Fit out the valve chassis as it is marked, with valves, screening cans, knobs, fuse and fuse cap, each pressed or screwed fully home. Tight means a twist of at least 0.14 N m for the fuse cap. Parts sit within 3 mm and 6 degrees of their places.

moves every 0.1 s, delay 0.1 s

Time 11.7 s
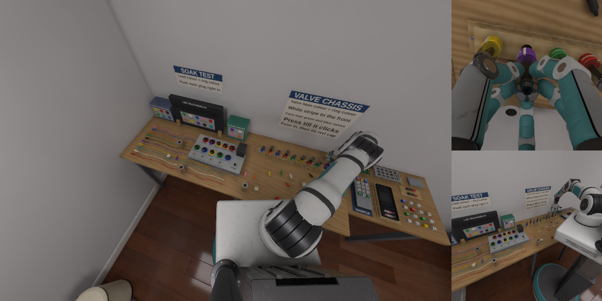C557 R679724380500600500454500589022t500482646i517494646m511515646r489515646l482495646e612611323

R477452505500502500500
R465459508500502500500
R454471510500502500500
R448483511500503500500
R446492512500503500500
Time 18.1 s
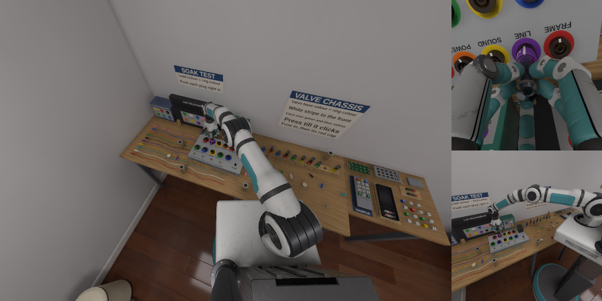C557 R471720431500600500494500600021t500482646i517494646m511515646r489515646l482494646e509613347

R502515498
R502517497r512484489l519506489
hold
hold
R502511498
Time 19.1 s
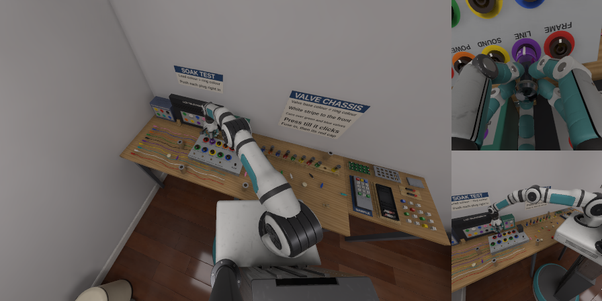C557 R471721431500600500494500600021t500481646i517494645m511515645r489515645l482494646e509614348

R502497498
R501496498
hold
hold
R501498498t500507497i490503495m494491495r506492495l511503495
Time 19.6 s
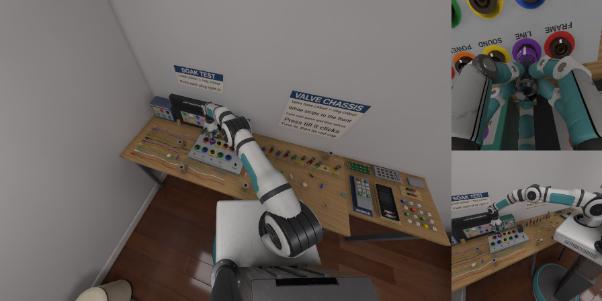C557 R471720430500600500494500600022t500481646i517494646m511515646r489515646l482494646e510612347

Rt500499500i499500500m500499500r500499500l501500500
R501499499i501500500m500501500r500501500l499500500
hold
Rt500500499i500500499m500501499r500500499l500500499
Rt500499499i501500499m501501499r500501499l499500499
Rt500497499i503499499m502502499r498502499l498499499
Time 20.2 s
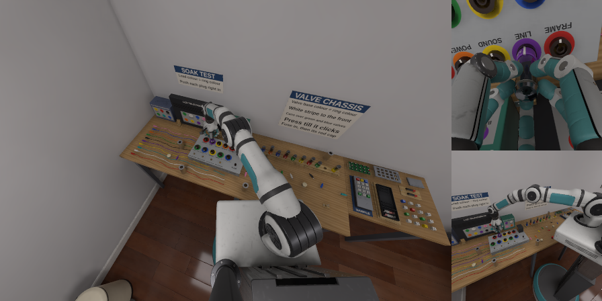C557 R471720430500600500494500600026t500479646i519493646m512517646r488516646l480494646e509613347

Rt500497500m502502500l497499500
R502492498t500499500m501501500r499502500l498499500
R502481498t500499501i502500501m501501501r499502501
R501468499l499499500
R501457499t500499501m501501501
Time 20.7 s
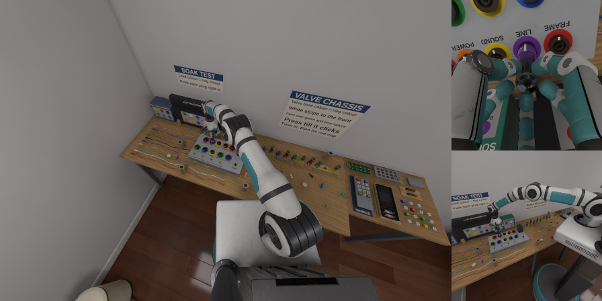C557 R471716430500600500494500600031t500476646i522493646m514519646r486519646l477493646e510609346

R501450499i501500501l499500501
R501448498
R501449498m500501500
R501453499
R501461499
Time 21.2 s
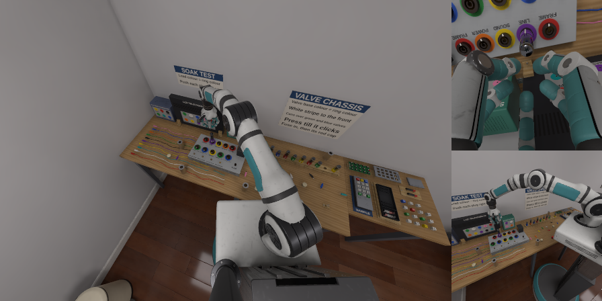C557 R471690430500600500494500600033t500476647i524492647m514520646r486519646l476492647e511592344

R502472499
R502483499
hold
R501497499
hold
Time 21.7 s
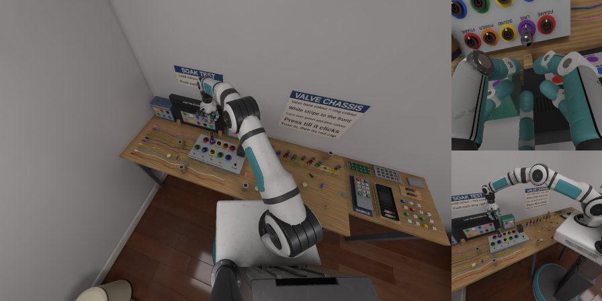C557 R471680430500600500494500600033t500476647i524492647m514520646r486519646l476492647e512586342

R501499498
R501499498
R501500499
R501506499e499510501
R501514498e499517501
R501520498e499523501
R501524499e499526501
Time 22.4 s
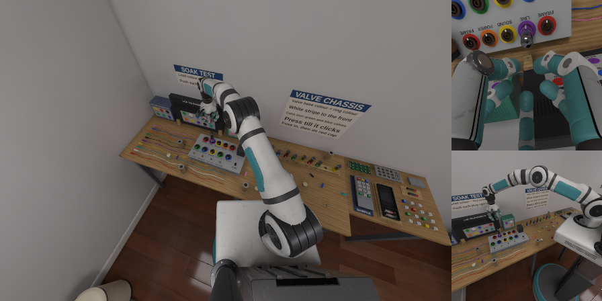C557 R471680430500600500494500600033t500476647i524492647m514520646r486519646l476492647e512586342

R502523499e499525501
R502519499e499523501
R501517499e499522500
R501518498e499522501
R501518498e499522500
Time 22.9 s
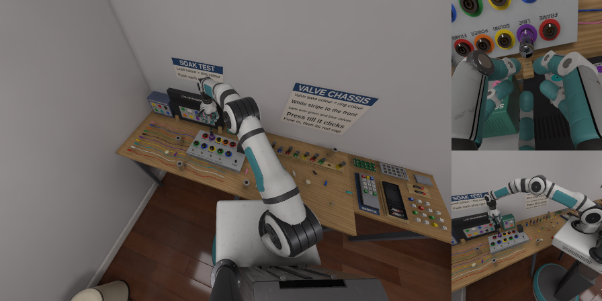C557 R471681431500600500494500600033t500476647i524492647m514520646r486519646l476492647e512587342

R501518499e499523500
R501518499e499523501
R501518499e499522501
R502515499e500520500
R502509498e500517499
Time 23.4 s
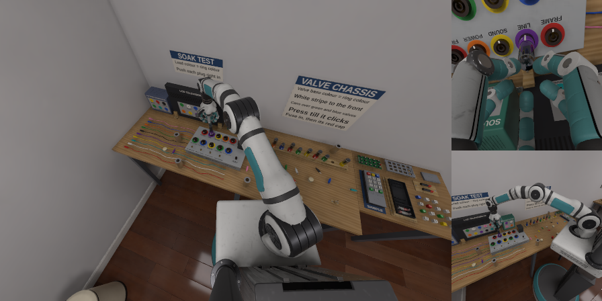C557 R471682430500600500494500600033t500476647i524492647m514520646r486519646l476492647e512587342

R501502498e500509500
hold
R501499499
hold
hold
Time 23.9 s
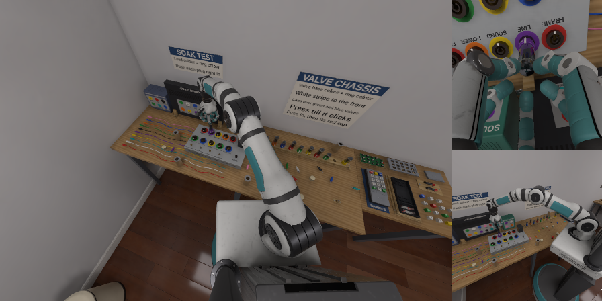C557 R471680430500600500494500600033t500476647i524492647m514520646r486519646l476492647e512586342

R513499496t500498500i501500500m501501500r499502501l499499500
R527500491500499500500
R542501487
R550502485500498500500
R554502484
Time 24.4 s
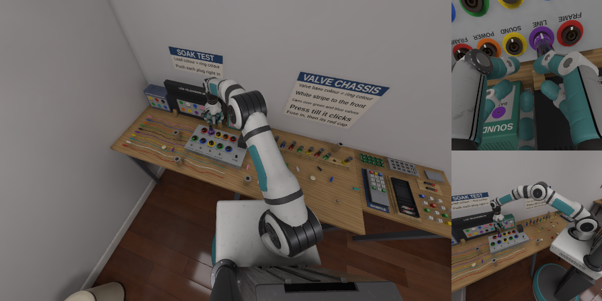C557 R481680428500600500493500600036t500474647i524492647m515521646r485521647l476492647e517578340

R554502484500499500500
R554502483500499500500
R554502483500498500500
R555502484
R555502484500499499500
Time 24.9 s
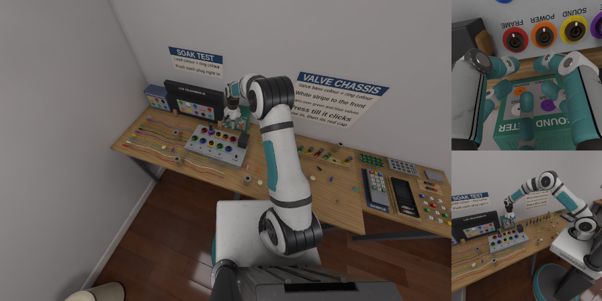C557 R510682420499600500490500599037t500474647i525492647m515521646r485521647l475492647e530565336

R554502484500498499500
R554502484
R555503483499499500500
R555503483500499500500
R554502484500498500500
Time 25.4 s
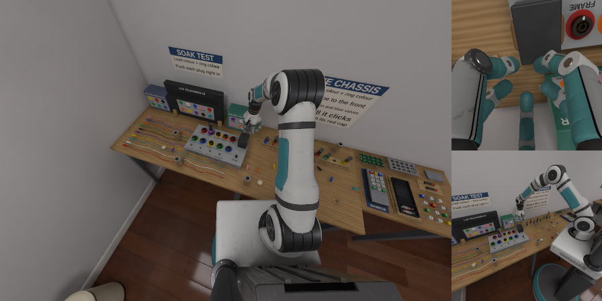C557 R539684412500600500487500599037t500474647i525492647m515521646r485521647l475492647e543558332

R554502484
R554503484500499499500
R554503484500498499500
R554502484
R554502484500499500500
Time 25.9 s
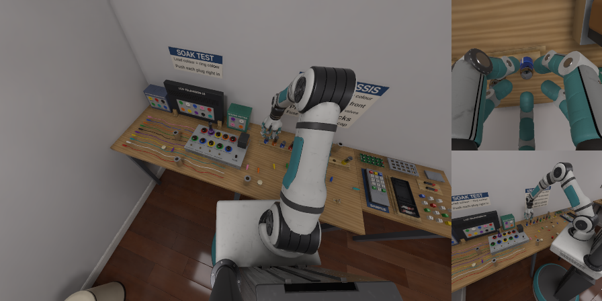C557 R567686405500600500484500599037t500474647i525492647m515521646r485521647l475492647e556555329

R554502484500499500500
R554503484500498499500
R554503484500498499500
R553502484
R553502483500499500500
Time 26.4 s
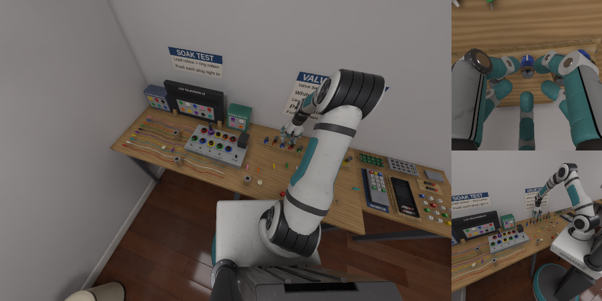C557 R596688397500600500481500598037t500474647i525492647m515521646r485521647l475492647e569556326

R553503483500498499500
R554503484
R553502484500499499500
R553502484500499500500
R553502484500498500500
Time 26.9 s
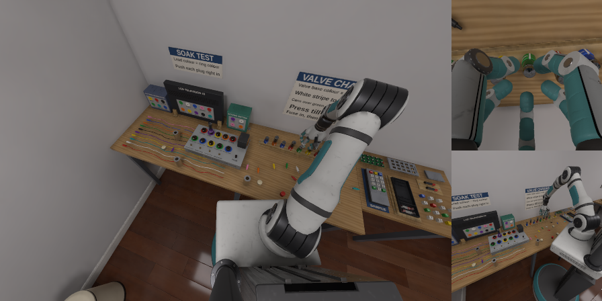C557 R625689389500600500479500598037t500474647i525492647m515521646r485521647l475492647e583561323

R553503484
R553503484500499499500
R553502484500498499500
R552502484
R552502484500499499500
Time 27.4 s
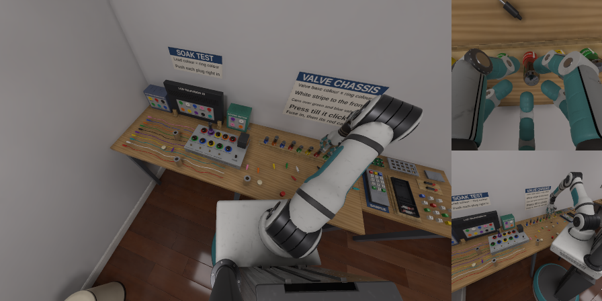C557 R654691381500600500476500597037t500474647i525492647m515521646r485521647l475492647e597570321

R551502484500499499500
R547502485
R542502487500499500500
R535501489500498499500
R528500491
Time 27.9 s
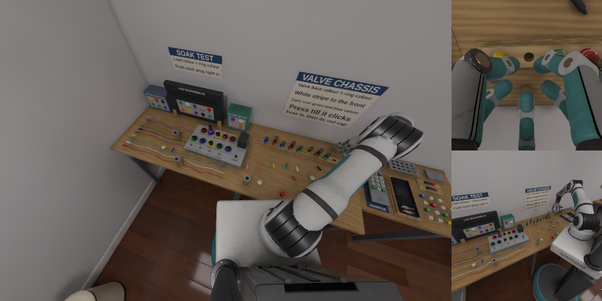C557 R681693374499600500474500596037t500474647i525492647m515521646r485521647l475492647e609585318

R520499493
R514500494
R507500497
hold
hold
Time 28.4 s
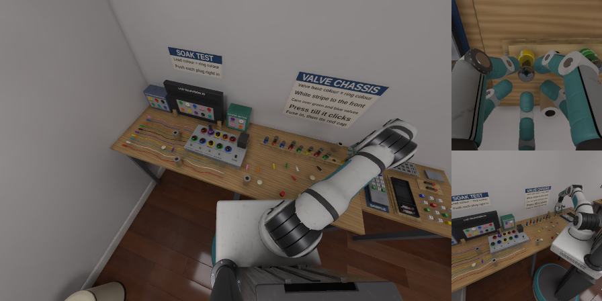C557 R691694371500600500472500596037t500474647i525492647m515521646r485521647l475492647e614593316

hold
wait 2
R498499499
R497499500
hold
hold
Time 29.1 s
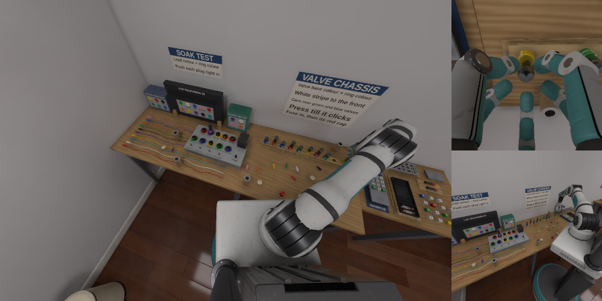C557 R691694371500600500472500596037t500474647i525492647m515521646r485521647l475492647e614593316

hold
R501496502500492500500
R503494506500485500500
R503499508500482500500
R503509507501483500500
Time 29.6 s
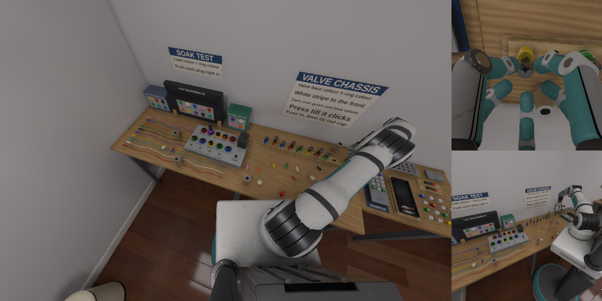C557 R692693373500600500462500593037t500474647i525492647m515521646r485521647l475492647e614594317

R502524505501486500500
R501533503500491500500
R500532502500495500500
R500523500
R499511499
